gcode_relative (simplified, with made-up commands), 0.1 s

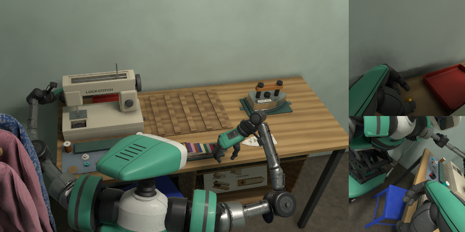R 442 -277 885, -1 0 -100, -33 95 0, 40, tips 15 19 124, 23 75 126, 6 74 126, -10 40 66, -21 39 60. L 752 464 816, 15 -70 -70, -98 -18 -3, 12, tips 15 -28 124, 15 -65 125, 6 -44 74, -10 -40 66, -21 -39 60. Base. Camera -552 -157 1986, 74 7 -67, 13 -99 4

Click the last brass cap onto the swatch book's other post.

T1 G91 G1 X0.0 Y0.0 Z0.0 A0.0 B0.0 C0.0 S40.4
T2 G91 G1 X-0.2 Y-0.8 Z-4.0 A0.0 B0.0 C0.0 S11.3
